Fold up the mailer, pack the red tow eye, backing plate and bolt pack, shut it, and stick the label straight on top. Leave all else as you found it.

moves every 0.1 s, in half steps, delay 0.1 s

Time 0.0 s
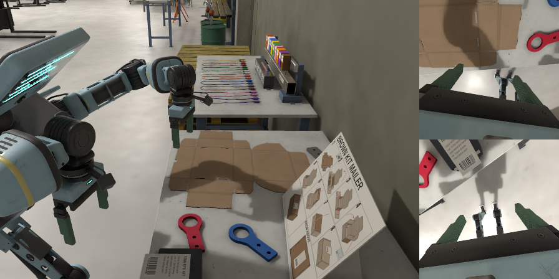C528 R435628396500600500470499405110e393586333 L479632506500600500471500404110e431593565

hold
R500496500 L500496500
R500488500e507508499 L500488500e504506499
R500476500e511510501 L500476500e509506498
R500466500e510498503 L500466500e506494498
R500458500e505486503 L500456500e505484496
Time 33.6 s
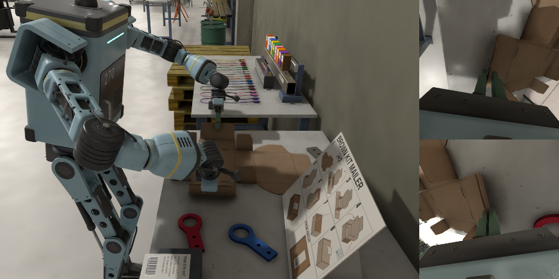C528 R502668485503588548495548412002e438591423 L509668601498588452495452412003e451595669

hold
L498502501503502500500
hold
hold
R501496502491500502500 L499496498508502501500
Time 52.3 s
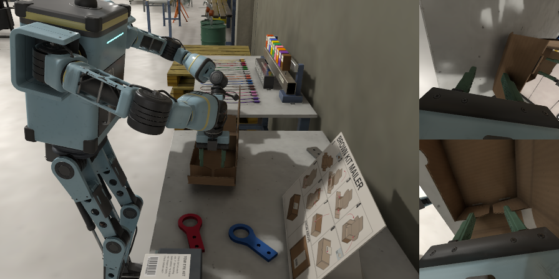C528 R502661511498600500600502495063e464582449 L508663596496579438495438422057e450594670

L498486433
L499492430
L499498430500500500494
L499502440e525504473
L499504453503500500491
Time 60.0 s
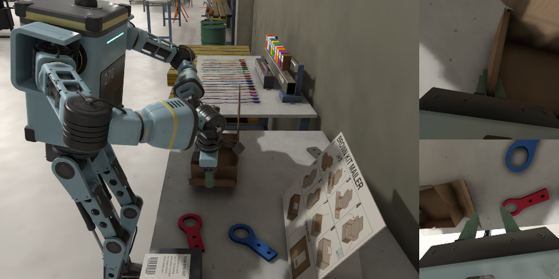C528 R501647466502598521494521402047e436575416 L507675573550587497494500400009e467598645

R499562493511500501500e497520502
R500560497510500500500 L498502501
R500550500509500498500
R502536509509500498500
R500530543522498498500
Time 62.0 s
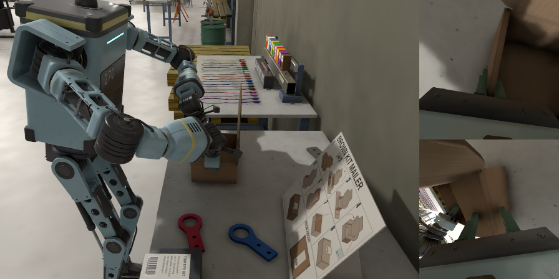C528 R504661514504581558496558419048e448592431 L507676573549587498494501400009e467598645

R498516507457502490500
R498518504455504487500
R498518501455506482500
R500518500459506476500
R500520497463508473500
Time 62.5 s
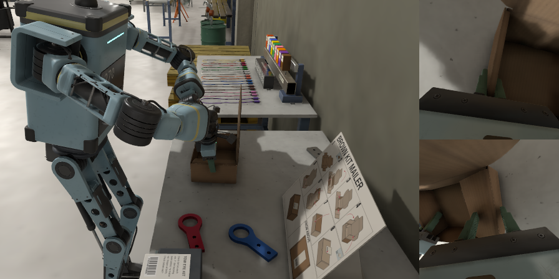C528 R504664516517596522498523403048e457585440 L507676573549587498494501400009e467598645

R500524497467508470500
R500530497472508464500
R503534498479508463500e506530533
R500532497486506473500
R501524494490502485460
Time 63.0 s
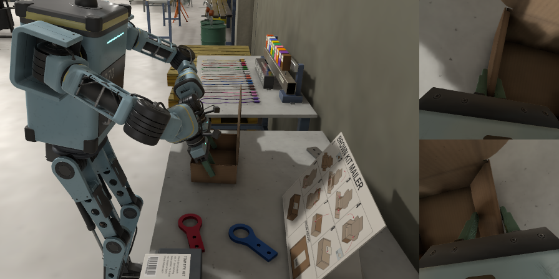C528 R504672516547588496493499400048e461590450 L507676573549587497494500400009e467598645

R499516486495502494460
R499508476496502498460
R498506481500498500490
R499506483503496500490
R499506488507498502490
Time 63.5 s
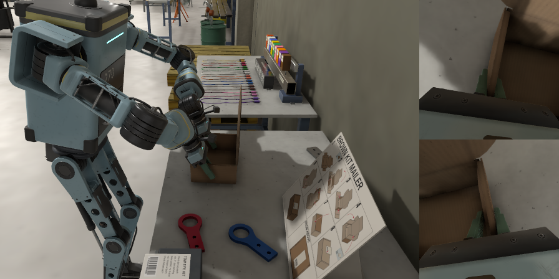C528 R504673512551586498494500400022e459591446 L506676572549587497494500400009e467598644

R499504493511500501478
R501506494501500502500
R499508496488500501500
R499508496487500503500
R499508496491500502500
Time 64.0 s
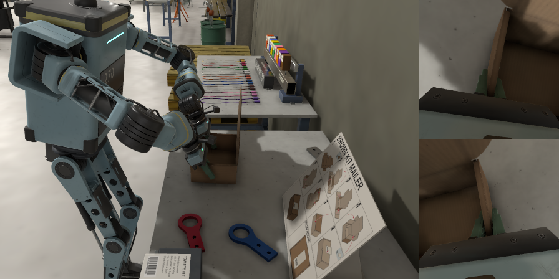C528 R504673512551586500494503400014e458591445 L506676573549587497494500400009e467598645

hold
hold
R500508497501500502500
R500508497507500499500
R500508497498500501500e504498502
R500508497491500502500e511496514
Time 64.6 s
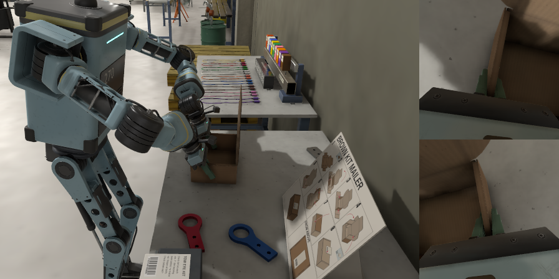C528 R504673512551586501494505400011e457592444 L506676573549587497494500400009e467598645

R500508497491500502500
hold
hold
hold
hold
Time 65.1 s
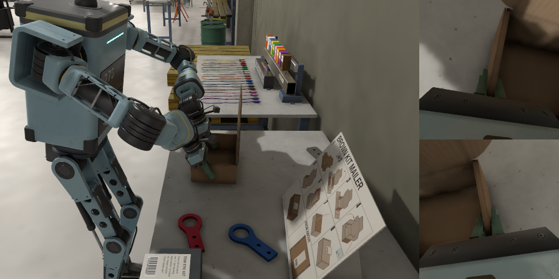C528 R504673512550586498494501400010e459591446 L506676573549587497494500400009e467598645

R499508498507498499500
R500506500513498500500
R498508501506498501500
R498508501498498501500
R500506500497498500500
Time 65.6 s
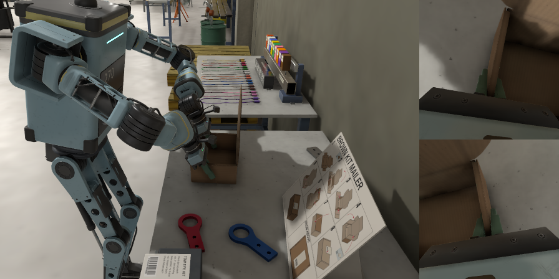C528 R504673511550586498494501400009e458591445 L506675573549587497494500400009e467598645

hold
hold
R499512498500498500508
R500518500
R499526498
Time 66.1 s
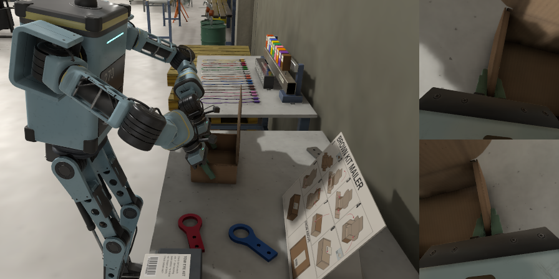C528 R504673511551586497494500400009e459591446 L506676573549587497494500400009e467598645

R497534500
R497538500500498503508
R499538498
hold
hold
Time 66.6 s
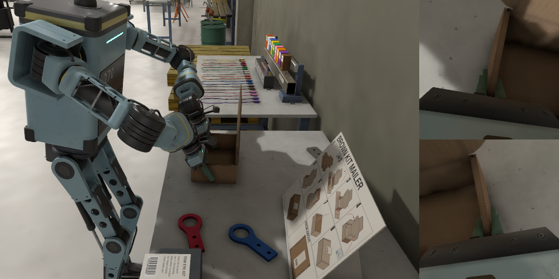C528 R503675511550586496494499400010e458593447 L506676573549587497494500400009e467598644

R503502500500500500500
hold
hold
hold
hold
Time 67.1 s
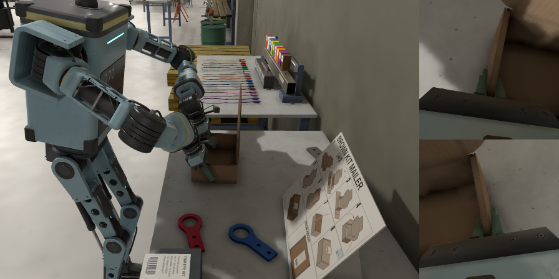C528 R504675511550586496494499400009e458593447 L507676573549587497494500400009e467598645

R500500500
hold
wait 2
R500502500500500500526 L500502500499500498527
hold
hold
